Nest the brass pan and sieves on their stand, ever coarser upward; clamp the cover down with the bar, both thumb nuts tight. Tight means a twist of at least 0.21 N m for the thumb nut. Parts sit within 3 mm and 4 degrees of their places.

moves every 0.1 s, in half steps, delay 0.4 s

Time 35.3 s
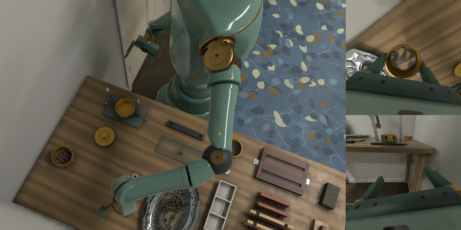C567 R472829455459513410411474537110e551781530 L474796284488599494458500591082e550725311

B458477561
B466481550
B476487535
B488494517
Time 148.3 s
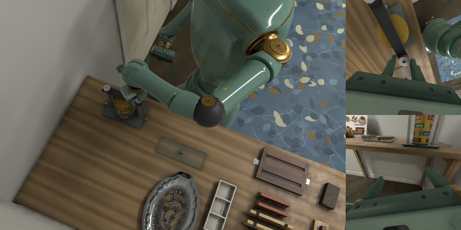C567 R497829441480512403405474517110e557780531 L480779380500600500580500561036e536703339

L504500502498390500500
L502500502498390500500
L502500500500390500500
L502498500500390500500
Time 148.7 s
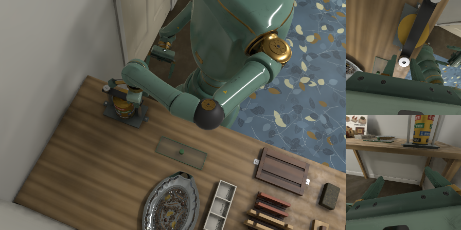C567 R497829441480512403405474517110e557780531 L480779380500600500510500599036e537706338

L504500502500390500500
L502500502500390500500
L502500502500390500500
L502500500500390500500
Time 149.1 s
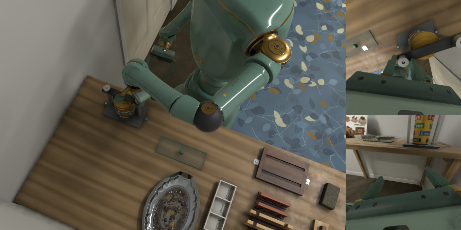C567 R497829441480512403405474517110e557780531 L480779380500600500435500576036e537710337

L502500502500392500500
L502498502500410500500e500528502
L502500502500436500488
L502500500500488500500
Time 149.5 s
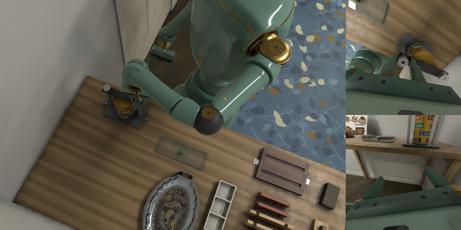C567 R497829441480512403405474517110e557780531 L480779380500600500400500505036e538714337

L502500500500538500500
L500498500500578500500
L502500500500600500500
L502500500500610502497
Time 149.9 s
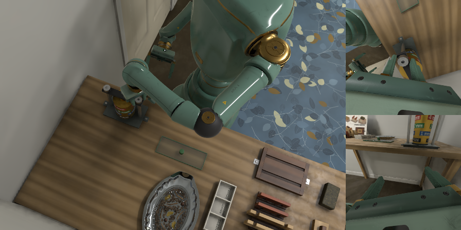C567 R497829441480512403405474517110e557780531 L481779380500600500418500443034e538719336

L502500500498612502500
L502500500498612502500
L502500500500612500500
L502500500500610500500
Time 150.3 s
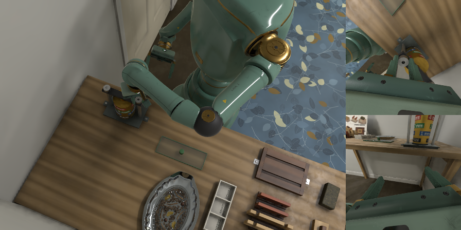C567 R497829441480512403405474517110e557780531 L481779380501600501401501486027e538716337

L502500500500610502500
L502500500500610502500
L502500500500610500500
L502500498500610500500
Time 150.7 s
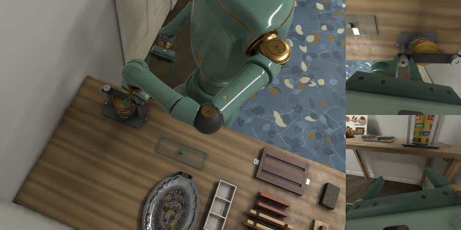C567 R497829441480512403405474517110e557780531 L481779380501600500422500563027e537711337

L502500498500610502500
L502500498500610502500
L502500498498610500500
L502500498498610500500
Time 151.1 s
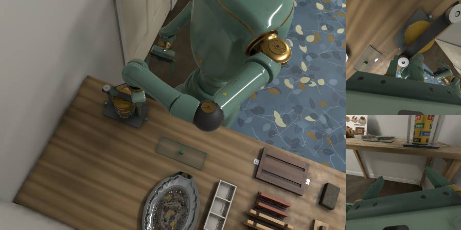C567 R497829441480512403405474517110e557780531 L480779380501600500492500600027e537707338

L502500498500610500500
L502500498500610502500
L502500498500610502500
L502500498500612500500
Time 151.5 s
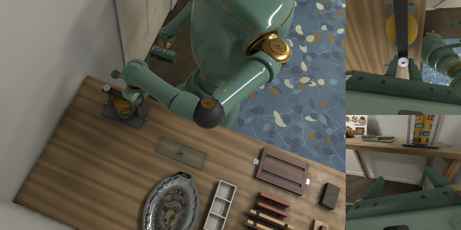C567 R497829441480512403405474517110e557780531 L480779380501600500567500574027e536704339

L502500498500612500500
L502500498498610500500
L502500498498610500500
L502500498500610500500
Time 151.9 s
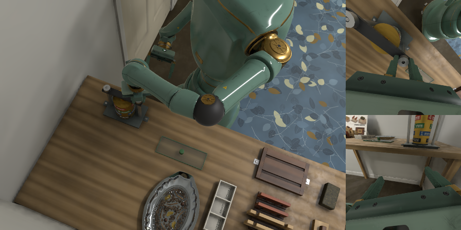C567 R497829441480512403405474517110e557780531 L481779380500600500600500503027e536701339

L502500498500610500500
L502500498500610500500
L502500498500604502500
L502500498498566502500
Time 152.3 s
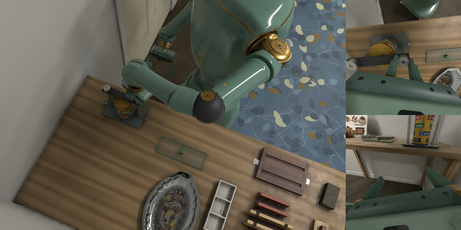C567 R497829441480512403405474517110e557780531 L481779380500600500570500429027e536699340

L502498498498524500500
hold
hold
L502500498500454500510
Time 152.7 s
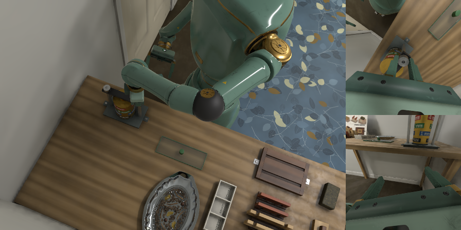C567 R497829441480512403405474517110e557780531 L480779380500600501498501400027e535697341

L504500498500408500500
L504500500500388500500
L502498502500388500500
L500498502498390500500
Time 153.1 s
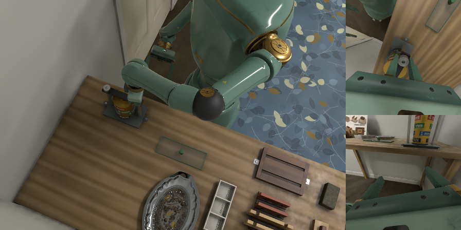C567 R497829441480512403405474517110e557780531 L480779380501600500487500401026e535697341

L502500500498390500500
L504500502500390500500
L502500502500390502500
L502500502500390500500
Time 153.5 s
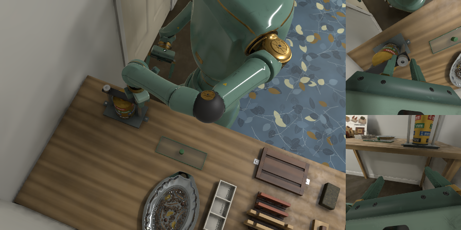C567 R497829441480512403405474516110e557780531 L481779380500600500557500418036e536698340

L502498500500390500500
L502498500500390500500
L504500502500390500500
L502500502500390502500
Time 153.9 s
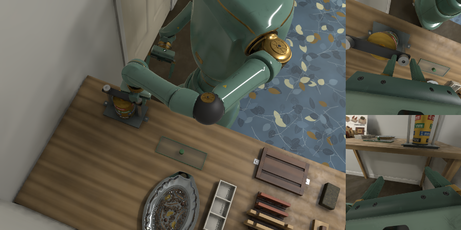C567 R497829441480512403405474517110e557780531 L480779380500600500599500484036e536700340

L502500502500390500500
L502500502500390500500
L502500500500390500500
L502500500500390500500
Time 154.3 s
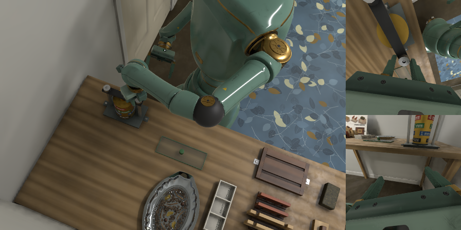C567 R497829441480512403405474517110e557780531 L480779380501600500579499561036e536703339

L502500500498390500500
L502498502498390500500
L504500502500390500500
L502500502500390500500
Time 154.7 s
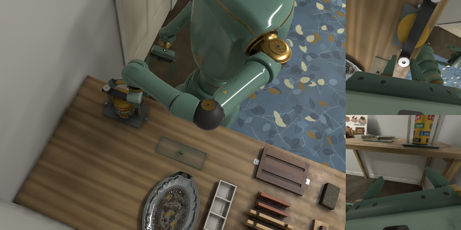C567 R497829441480512403405474517110e557780531 L480779380500600501510499599036e537706338

L502500502500390500500
L502498502500390500500
L502500502500390500500
L502500502500390500500
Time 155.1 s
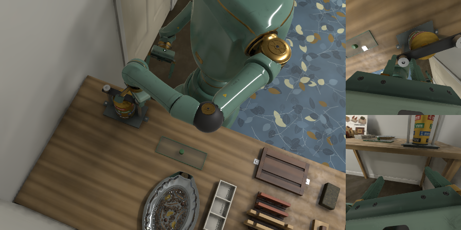C567 R497829441480512403405474517110e557780531 L480779380500600500435500576036e537710337

L502500500500392500500
L502500500500410500500
L502500502500438500488
L504500502500488500500
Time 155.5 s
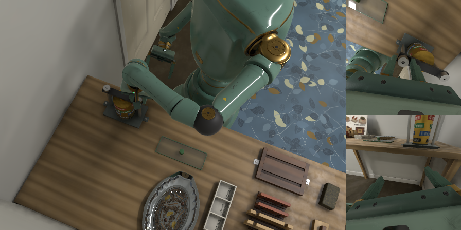C567 R497829441480512403405474517110e557780531 L480779380500600500400500505036e538714337

L500498500500538500500
L500500500500578500500
L500500500500600500497
L502500500500610500500
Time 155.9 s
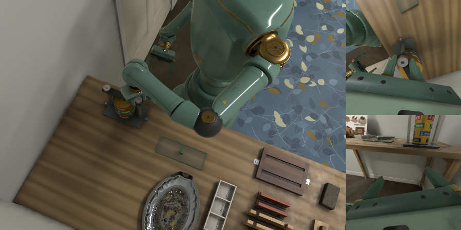C567 R497829441480512403405474517110e557780531 L481779380500600500417500444027e538718337

L502500500500610502500
L502500500500610502500
L502500500498610502500
L502500500498610500500
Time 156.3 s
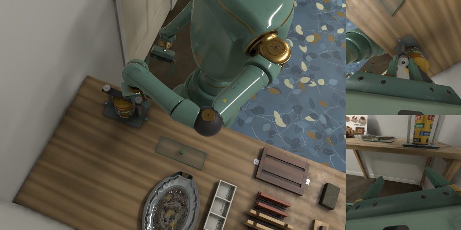C567 R497829441480512403405474517110e557780531 L481779380501600500401501487027e538716337

L502500500500610500500
L502500500500610500500
L502500500500612502500
L502500498500612502500
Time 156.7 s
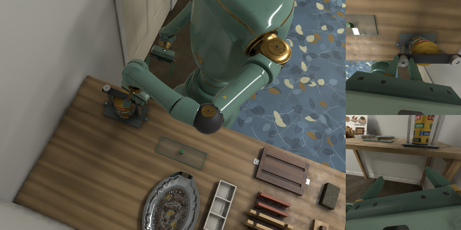C567 R497829441480512403405474517110e557780531 L480780380500600500422500563027e537711337

L504500498500610500500
L504500498498610500500
L502500498500610500500
L502500498500610500500
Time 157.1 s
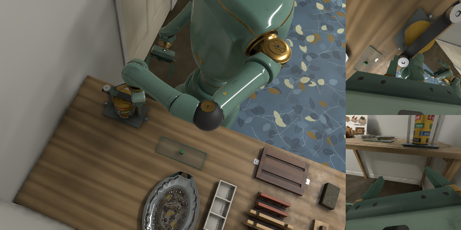C567 R497829441480512403405474517110e557780531 L480780380500600500493500600027e537707338

L502500498500610502500
L502500498500610502500
L502498498498610500500
L502498498498610500500
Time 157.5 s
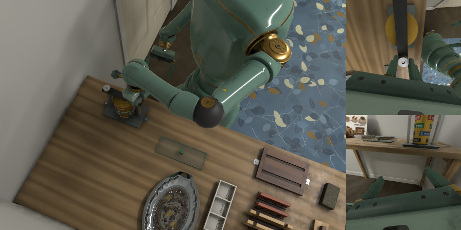C567 R497829441480512403405474517110e557780531 L481780380501600500568499574027e536704339

L502500498500610500500
L502500498500610500500
L502500498500610502500
L502500498500610502500
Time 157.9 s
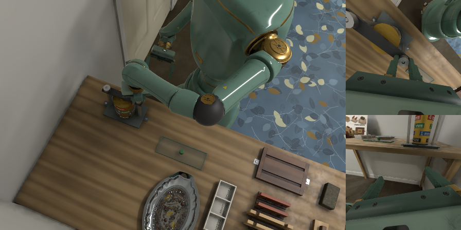C567 R497829441480512403405474517110e557780531 L481780380500600500600500502027e536701340

L502498498498610500500
L502498498498610500500
L502500498500604502500
L502498498500566502500
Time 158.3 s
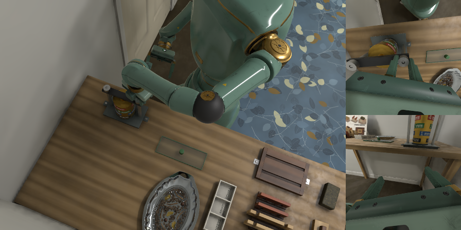C567 R497829441480512403405474517110e557780531 L481780380500600501570500429027e536699340

hold
hold
L502498498498500500500
hold
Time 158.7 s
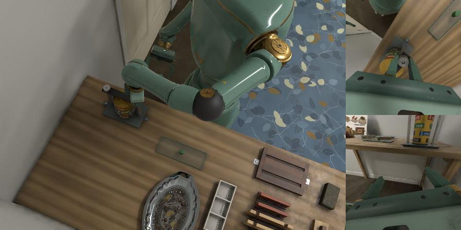C567 R497829441480512403405474517110e557780531 L481780380500600501498501400027e535697341

hold
L502500500500500500500
hold
hold
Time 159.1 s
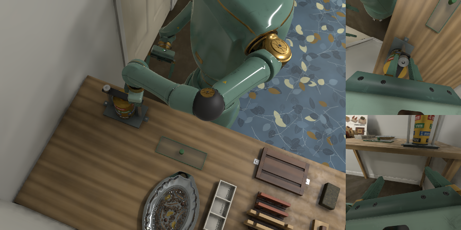C567 R497829441480512403405474517110e557780531 L481780380500600500487500401026e535697341

hold
L502500500500500500500
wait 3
L502500500500492500510
L502500500500452500500
L502498500500410500500
L502498500498390500500
L502500500500386500500
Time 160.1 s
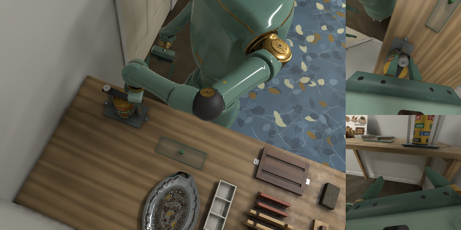C567 R497829441480512403405474517110e557780531 L481780380501600500487500401029e535697341

L502500502500386500500
L502498500500386500500
L504500502500386500500
L502500502500388500500
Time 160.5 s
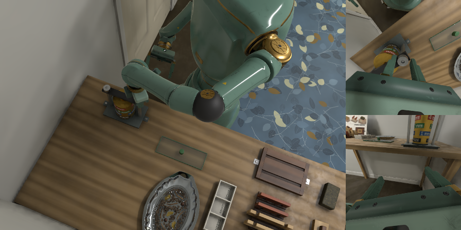C567 R497829441480512403405474517110e557780531 L481780380501600500549499413036e535698341

L502500502500388500500
L502500500500388500500
L502500500500386500500
L504498502498386500500
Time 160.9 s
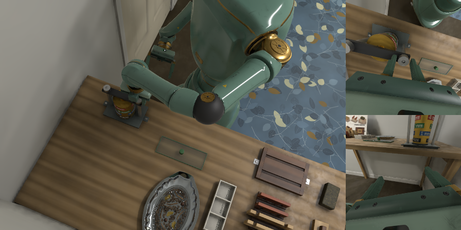C567 R497829441480512403405474517110e557780531 L481780380501600500598499478036e536700340

L502498502498386500500
L502500502500388500500
L502500500500388500500
L502500500500388500500
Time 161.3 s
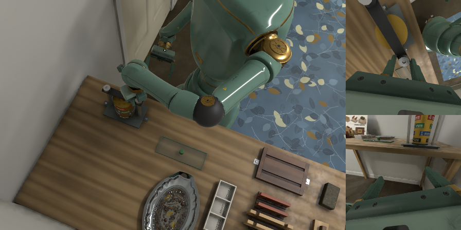C567 R497829441480512403405474517110e557780531 L480780380501600500582499558036e536703339

L502500502498386500500
L502500502498386500500
L502500502500386500500
L504500500500388500500
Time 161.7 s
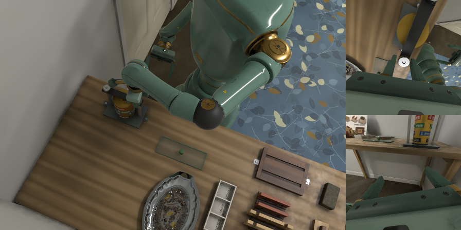C567 R497829441480512403405474517110e557780531 L480780380501600500513500599036e537705338

L502498500500388500500
L502500502500388500500
L502500502498386500500
L502500502498386500500
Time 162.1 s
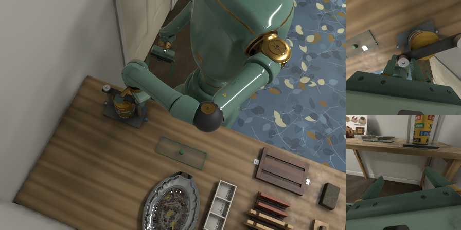C567 R497829441480512403405474517110e557780531 L480780380501600500435500576036e537709337

L502500502500388500500
L502500502500390500500
L504500502500408500500
L502498502500436500488
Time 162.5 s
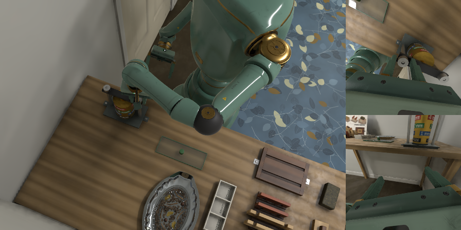C567 R497829441480512403405474517110e557780531 L480780380500600500400500503036e538714337

L502500500500486500500
L502500500500536500500
L500500500500578500500
L502500500500602500500
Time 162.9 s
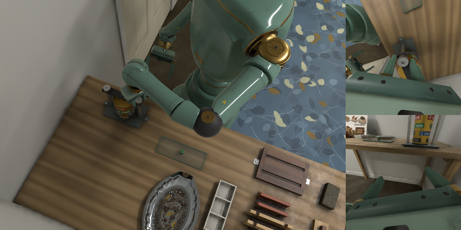C567 R497829441480512403405474517110e557780531 L481780380500600500423500436036e538718337

L502500500500612502497
L502500500500612502500
L502500500500612502500
L502500500498612500500
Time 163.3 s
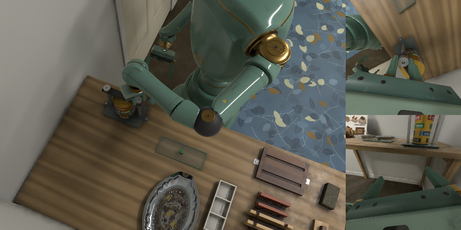C567 R497829441480512403405474517110e557780531 L481780380501600500407501463027e538717337

L502500500498610500500
L502500500500610500500
L502500500500610500500
L502500498500610502490
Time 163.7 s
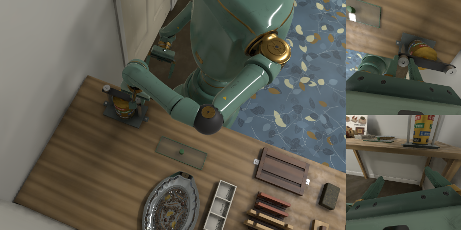C567 R497829441480512403405474517110e557780531 L481780380500600501410500543027e538713337

L502500498500610502490
L502500498500610500490
L502500498500610500500
L502500498500610500500
